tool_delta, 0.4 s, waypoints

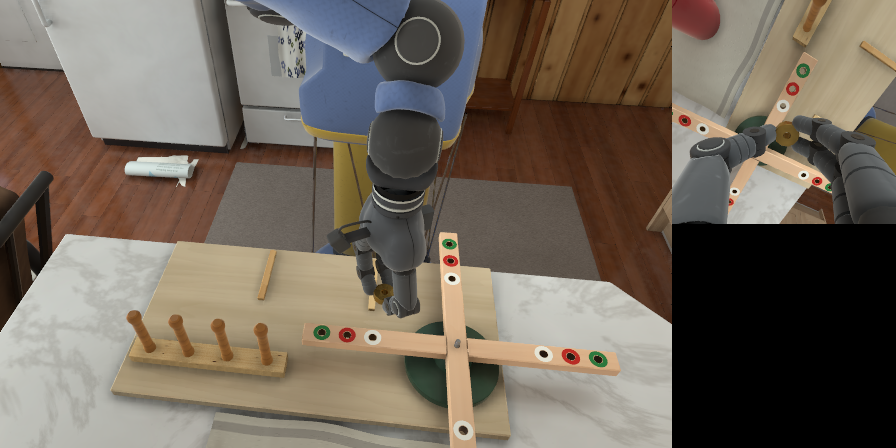R 69 576 418, -1 100 0, -33 0 94, 17, tips 0 -20 175, 15 20 176, -15 21 177. Base. Camera 764, 0 72 69, 100 0 0

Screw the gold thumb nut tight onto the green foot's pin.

R417452536501499463485t500523490i500482493m500480492 B500500500
